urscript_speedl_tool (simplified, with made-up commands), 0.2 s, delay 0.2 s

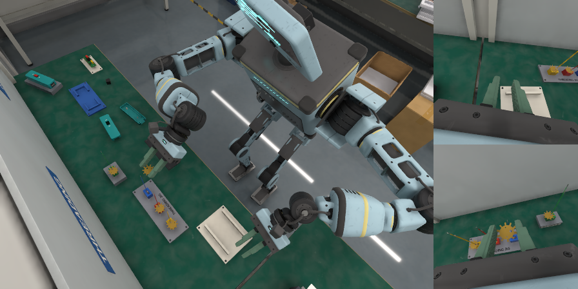R -167 718 353, -60 60 -52, -66 0 75, 35. L 121 780 138, -71 57 -41, -50 0 87, 24. Base. Camera 1702, 5 85 53, 100 -6 0

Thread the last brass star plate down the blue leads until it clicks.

right: speedl(in_tool([0.031, -0.008, 0.060, 0.03, -0.04, 0.04]), a=5)
right: rq_move(196)
left: speedl(in_tool([0.000, 0.000, 0.000, 0.00, 0.00, 0.00]), a=5)
left: rq_move(200)
set_base([0.000, 0.000, 0.00])
